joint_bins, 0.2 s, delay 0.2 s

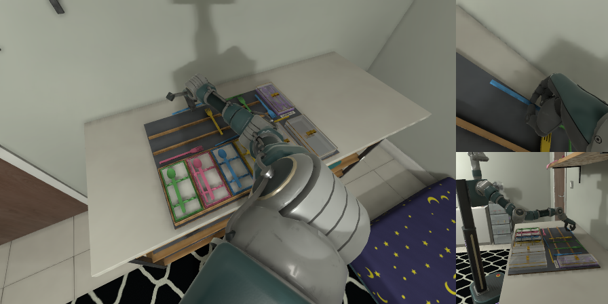R joints 32 44 -12 59 30 -53 21, 626 -528 42, 4 -2 -100, 87 -49 4, 0, tips 18 37 106, 19 54 108, 7 45 64, -10 42 58, -22 41 52. Torso joints 741. Base. Head -56 55. Camera 95 -65 656, 32 -47 -82, -83 -56 0

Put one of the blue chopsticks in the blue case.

101 143 137 155 160 130 105 0 128 128 128 128 128 128 128 128 128 128 128 128 128 128 128 128 128 128 128 128 128
